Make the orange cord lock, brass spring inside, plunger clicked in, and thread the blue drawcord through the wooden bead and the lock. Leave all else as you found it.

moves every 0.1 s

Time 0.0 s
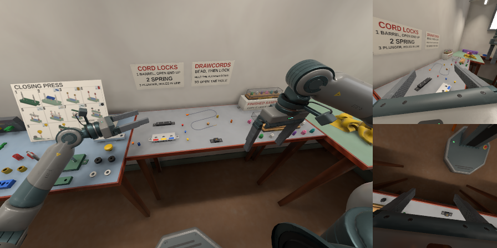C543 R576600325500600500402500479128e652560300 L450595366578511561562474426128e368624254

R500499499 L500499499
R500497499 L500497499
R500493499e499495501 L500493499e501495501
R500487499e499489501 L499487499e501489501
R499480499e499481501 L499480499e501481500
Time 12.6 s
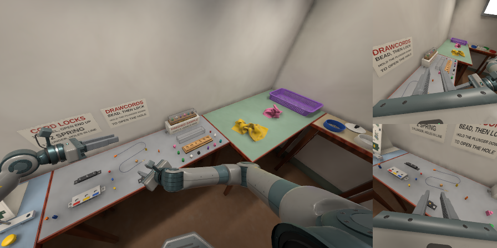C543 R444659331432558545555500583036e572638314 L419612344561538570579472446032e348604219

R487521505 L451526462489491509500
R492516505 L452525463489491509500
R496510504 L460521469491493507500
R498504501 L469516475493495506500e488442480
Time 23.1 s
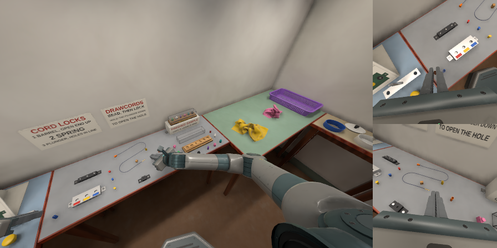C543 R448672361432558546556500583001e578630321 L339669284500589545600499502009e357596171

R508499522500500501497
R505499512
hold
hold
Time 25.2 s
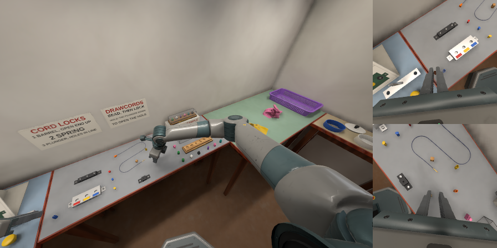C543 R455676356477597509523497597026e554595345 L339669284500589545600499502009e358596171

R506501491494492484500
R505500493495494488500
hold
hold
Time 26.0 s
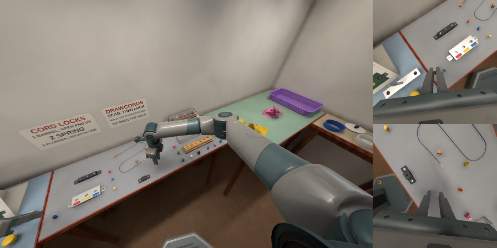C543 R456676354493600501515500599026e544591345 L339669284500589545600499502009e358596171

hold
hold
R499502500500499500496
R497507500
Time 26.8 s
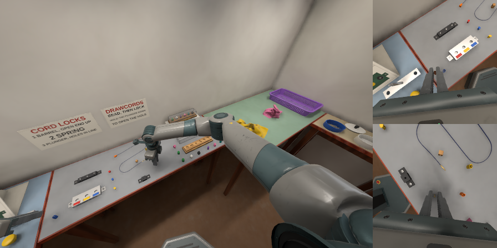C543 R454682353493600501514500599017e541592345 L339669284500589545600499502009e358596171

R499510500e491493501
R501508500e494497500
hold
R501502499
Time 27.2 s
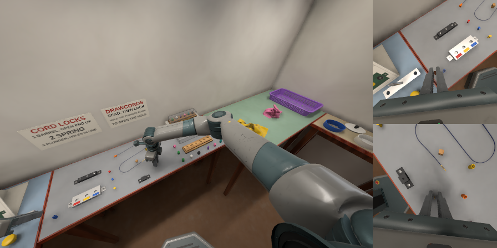C543 R454684354493600501513500599017e539590345 L339669284500589545600499502009e358596171

hold
hold
R501499499500500500496
hold
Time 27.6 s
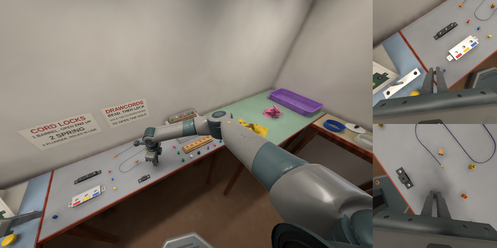C543 R454684354493600501513500599013e539590345 L339669284500589545600499502009e358596171

R501499500500500500497
hold
R501499500500500500497
R501499499
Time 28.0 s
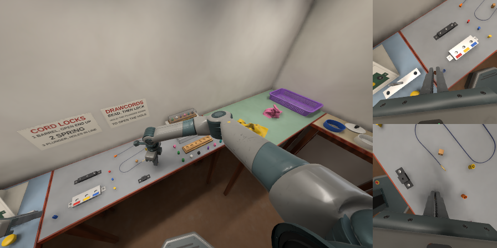C543 R454684354493600501513500599005e539590345 L339669284500589545600499502009e358596171

hold
hold
R501499499501500500497
hold
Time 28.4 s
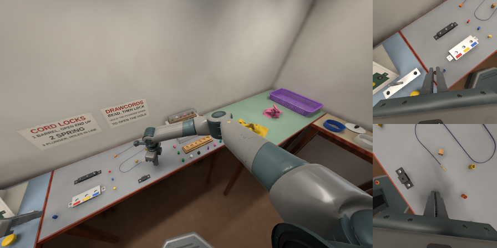C543 R454684354493600501514500599004e539590345 L339669284500589545600499502009e358596171

hold
R501499499500500500506
hold
hold
hold
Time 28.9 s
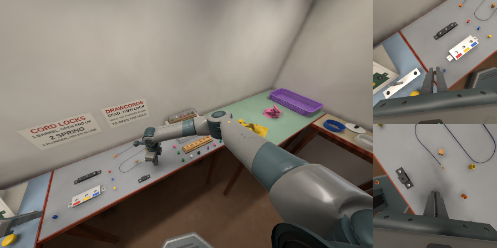C543 R454684354493600501513500599005e539590345 L339669284500589545600499502009e358596171

hold
R501494499
R501489500
R501482500502501503500
R501480501503503506500
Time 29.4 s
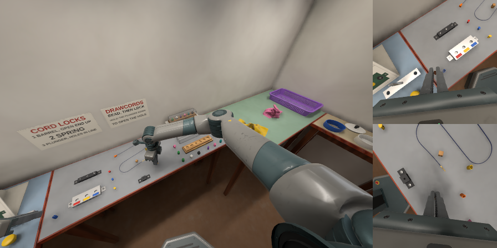C543 R453681354492600502514499599005e540588345 L339669284500589545600499502009e358596171

R500482503506507510500
R499487504508509514500
R498491504510511517500
R498494504511511518500
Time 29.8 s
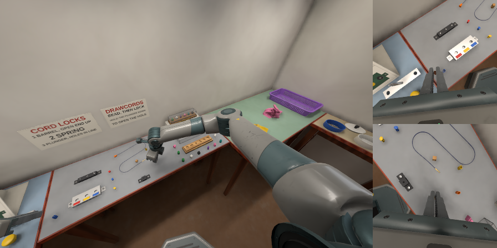C543 R453677355478597512524493597005e548588347 L339669284500589545600499502009e358596171

R498495504511512519500
R498494504512512519500
R499495503512512519500
R498494503512511519500
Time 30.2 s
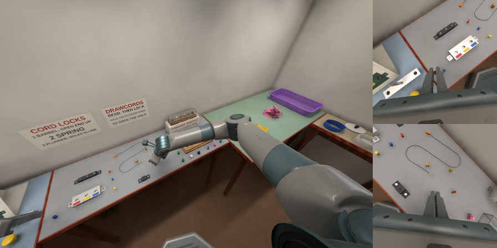C543 R452676357462588528539487591005e559594346 L339669284500589545600499502009e358596171

R499495503511511519500
R499495504511512519500
R498495504512512519500
R499495504512512519500
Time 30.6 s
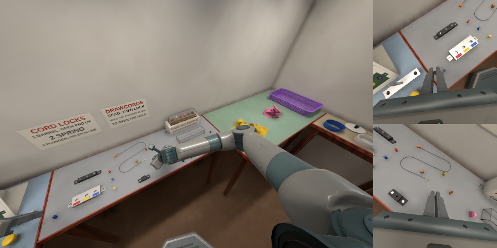C543 R451675358450575544553486584005e567606340 L339669284500589545600499502009e357596171

R499494504512512519500
R500494504512512519500
R499495504512512519500
R499495503512512519500
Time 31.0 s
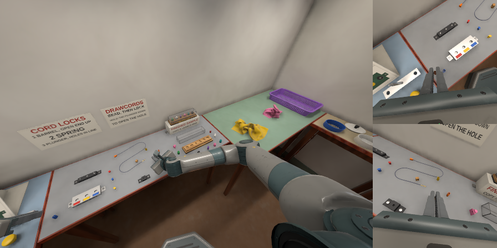C543 R450673360443557559566489574005e572619332 L339669284500589545600499502009e357596171

R499495503513512518500
R500495503513512518500
R500495503513512518500
R500496502512512519500
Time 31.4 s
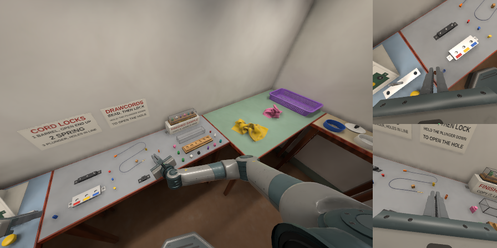C543 R450672361443537573577494564005e573633320 L339669284500589545600499502009e357596171

R500496502510510516500
R501497501508508513500
hold
R501498500503502504500
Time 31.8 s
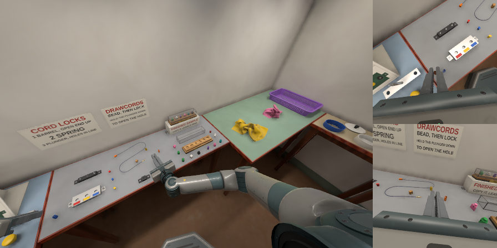C543 R450672362445524580582500557005e571641311 L339669284500589545600499502009e357596171

hold
hold
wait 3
R502500504
R504500510
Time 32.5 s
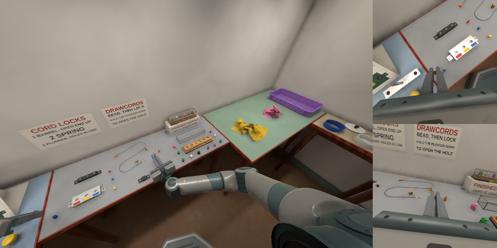C543 R450672362445523580582500557005e571641310 L339669284500589545600499502009e357596171

R506501518
R508501524
R508502528
R508502529
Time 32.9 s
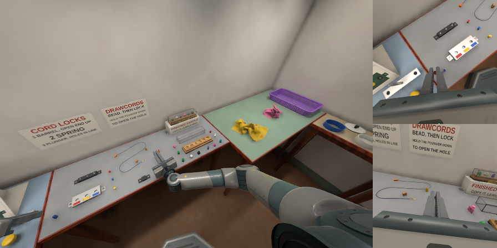C543 R452672369445523580582500557005e572639312 L339669284500589545600499502009e357596171

R508503528
R507503525
R505506518
R503507511
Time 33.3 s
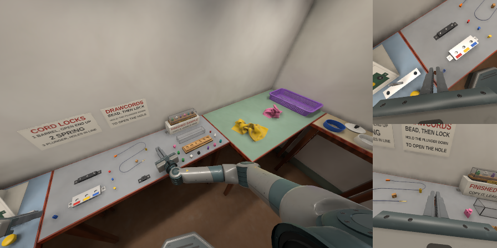C543 R453674377445523580582500557005e573637315 L339669284500589545600499502009e357596171

R501506505
hold
hold
hold
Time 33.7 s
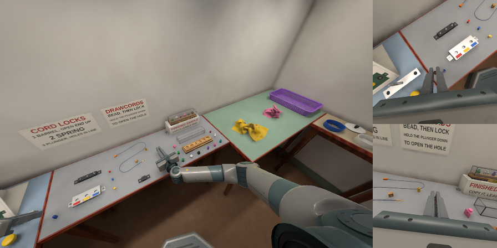C543 R453676379445523580582500557005e573638315 L339669284500589545600499502009e357596171

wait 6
R500500499
R500501499
R501502499
R501502499
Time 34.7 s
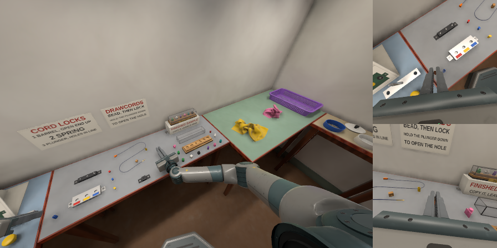C543 R453676379445523580582500557005e572638314 L339669284500589545600499502009e357596171

hold
hold
hold
R501499499500500500510
R501499499500500500509
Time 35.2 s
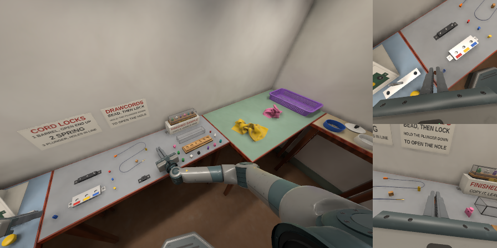C543 R453677378445523580582500557010e572638314 L339669284500589545600499502009e357596171

hold
hold
hold
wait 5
R501494500 L505498502
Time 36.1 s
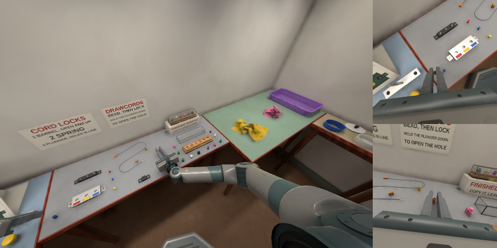C543 R453677378445523580582500557014e572638314 L339669284500589545600499502009e357596171

R501489500 L510498506500499500500
R502480499 L519498512500498500500
R505474498500501500540e506490510 L527498519500497500500
R514471497499501500540 L537498527500496500500
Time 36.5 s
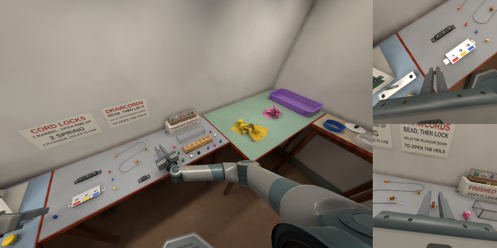C543 R454671378445523580583500556038e573636316 L345669288499589545600499504009e357597173

R525473495498502499540 L545498532500495500500
R541478492496503498523 L550498536500495500500
R553481489495504497500 L554497538501494500500
R561483487495504497500 L555497539501494500500
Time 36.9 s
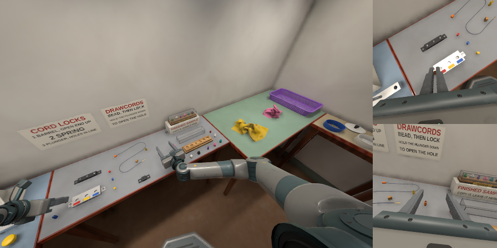C543 R466664376448528581584500554075e583632318 L360669300496589545599500511009e354602183

R563484487495504497500 L556497540501494500500
R564484487494504497500 L556497540500494500500
R564484487494505497500 L555497541500494500500
R564485487494505497500e550475494 L556497541500495500500
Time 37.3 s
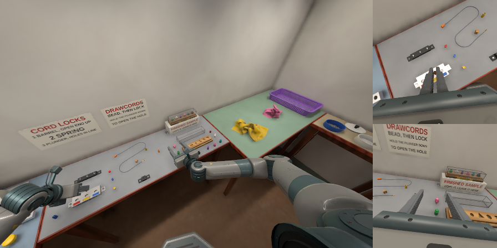C543 R486659372453535581587501550075e600626316 L377669313492589544598500518009e357617200

R561486487495505497500 L556497541501495500500
R554487489496504497500 L556497540501495500500
R545489490496503497500 L556497540501494500500
R533492493497502498500 L556497540500494500500
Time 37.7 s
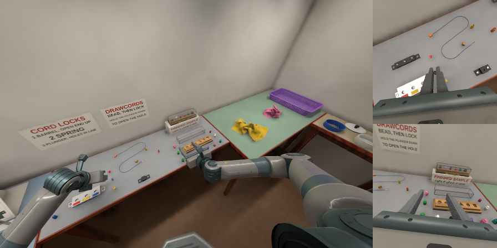C543 R503656368458541581589500546075e614619314 L395668326490589544597500524009e367632219

R523494495 L556497540500494500500e539528567
R514497497499501499500 L556497540500494500500e528513568
L556497540500494500500e517498570
L555498540500494500500e512489571
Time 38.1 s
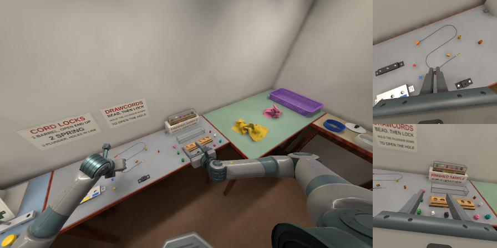C543 R507655368459542581589500545075e619616312 L412668339486589543595500530009e377639241

L554498540500494500500e511482572
L554498539501494500500e514479572
L555497539501495500500e517475571
L555498539500495499500e521473571
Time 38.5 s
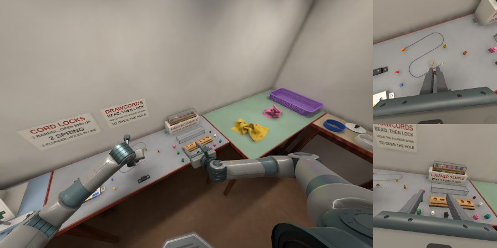C543 R507655367459542581589500545075e619616312 L430668352483589542593500536009e382633263

L554498539500495499500e525469569
L552498537500494499500e528469565
L549498535500495500500e530469559
L546501533500495500500e532470554
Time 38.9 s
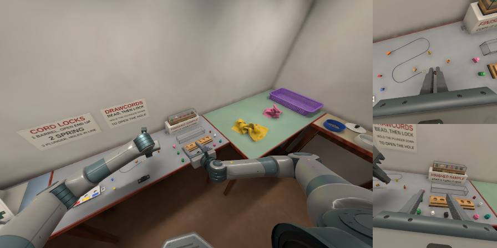C543 R507655367459542581589500545075e619616312 L446668364480589541591501542009e390623285

L542504530500496500500e531471547
L532509523501497499500e523476535
L520513514501498499500e513481523
L509516506e504487512
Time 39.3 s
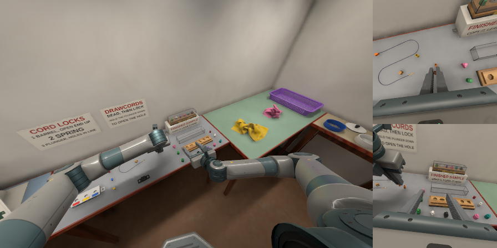C543 R507655367459542581589500545075e619616312 L456671371479589540589500546009e398615297

L502514501e500491507
L500510499
hold
hold
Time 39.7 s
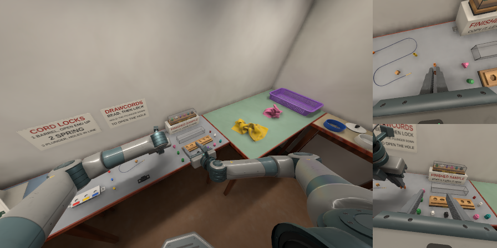C543 R507655367459542581589500545075e619616312 L456674372479589541589500546009e398613299

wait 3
R499499499 L499499499
R498499499 L498499499
hold
L498499499
hold
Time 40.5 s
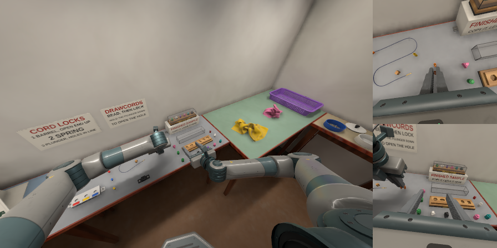C543 R507655367459542581589500545075e619616312 L456674372479589541589500546009e398613299

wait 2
L498499502
L496499506
L494499511
L493499514
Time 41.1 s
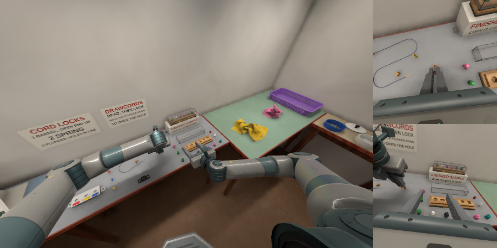C543 R507655367459542581589500545075e619616312 L455674373479589541589500546009e398612299

L493499515
L493500515
L495502511
L497503506
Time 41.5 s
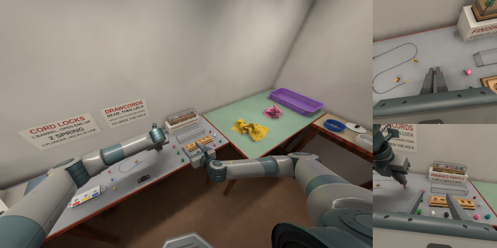C543 R507655367459542581589500545075e619616312 L453675378479589540589500546009e398611300

R499499498
L499501500
hold
hold
hold
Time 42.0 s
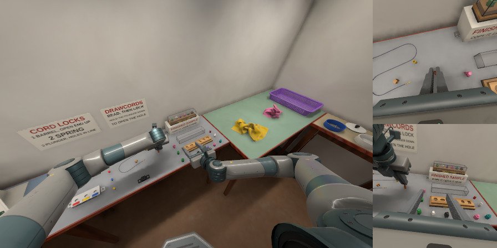C543 R507655367459542581589500545075e619616312 L453676379479589541589500546009e399611300

hold
hold
hold
hold
hold
L500499498
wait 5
L499499499
hold
hold
hold
L500500499
L500501499
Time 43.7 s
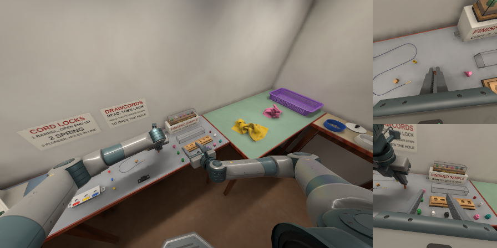C543 R507655367459542581589500545075e619616312 L453676379479589541589500546009e399611300

L500503499
L499503499
L499503499
L499503499
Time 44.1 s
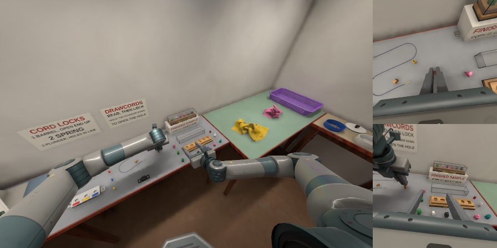C543 R507655367459542581589500545075e619616312 L453677379479589541589500546009e399612300

L500503499
hold
hold
hold
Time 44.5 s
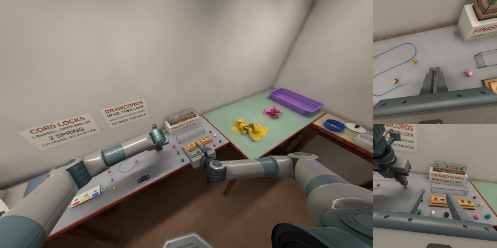C543 R507655367459542581589500545075e619616312 L453677379479589541589500546009e399612300

L499502499500500500515
L499501499
L499499499
hold
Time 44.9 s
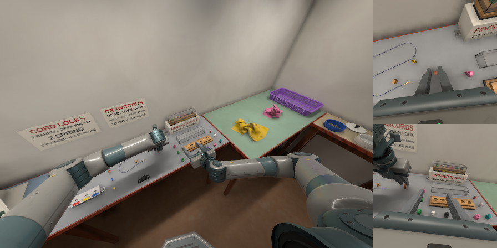C543 R507655367459542581589500545075e619616312 L453678379479589541589500546024e399612300

hold
hold
hold
L500494499
L499489499
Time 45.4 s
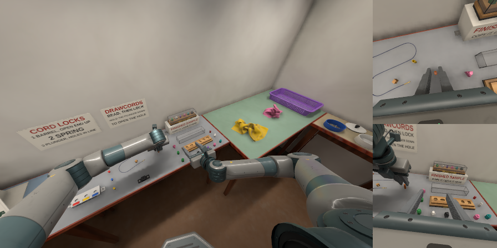C543 R507655367459542581589500545075e619616312 L453677379479589541589500546024e399612300

L497483497498502500500
L492481495497504500500
L485485490494509499500
L477492485491513499500
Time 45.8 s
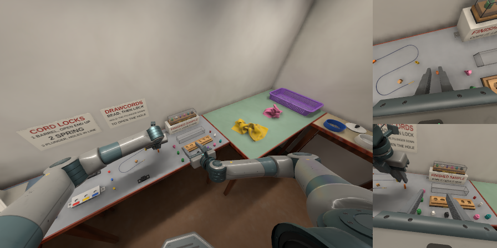C543 R507655367459542581589500545075e618616312 L451672378481590539591501542024e396609300

L472498481488517498500
L469500480487518498500
L468501479487519498500
L469502479487519498500
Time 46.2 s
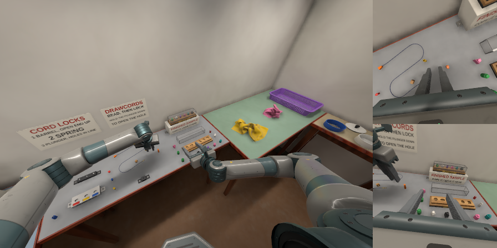C543 R507655367459542581589500545075e619616312 L442672372489595530597504524024e385605296

L469502478487519498500
L469502479486519498500
L469502478486519498500
L469502479487519499500
